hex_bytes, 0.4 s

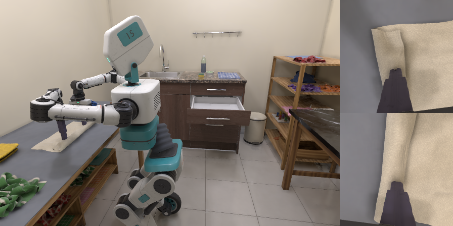R -590 530 1258, 0 100 0, -99 0 16, 0. L -622 529 1051, 0 100 0, -99 0 17, 0. Base. Camera 1351, -1 35 94, 100 2 0

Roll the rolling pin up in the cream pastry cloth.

7FA8BF7CE800800800FFF8018BD7CC800800800FF7800800800
